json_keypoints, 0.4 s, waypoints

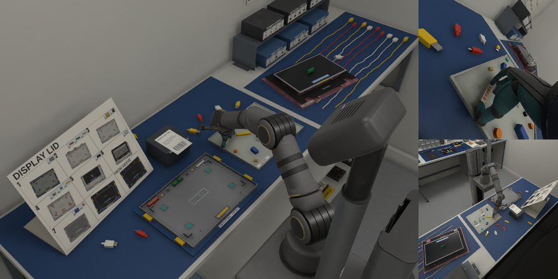R 557 -255 5, 0 0 -100, 29 -96 0, 32, tips 13 9 92, 12 70 92, 6 36 62. Base. Camera -203 731 1169, 48 -55 -68, -76 -65 0
{"arm": {"points": [556.8, -254.9, 125.4, 549.5, -230.0, 5.4, 564.5, -279.8, 5.4], "thumb": [13.2, 8.6, 91.5], "index": [12.5, 70.1, 92.4], "middle": [5.6, 36.5, 62.3]}, "base": [0.0, 0.0, 0.000]}

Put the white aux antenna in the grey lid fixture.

{"arm": {"points": [557.5, -255.4, 124.2, 551.3, -232.9, 4.2, 564.1, -277.6, 4.2], "thumb": [13.2, 13.6, 90.4], "index": [13.5, 65.0, 91.3], "middle": [5.6, 36.5, 62.4]}, "base": [0.0, -0.1, 0.000]}
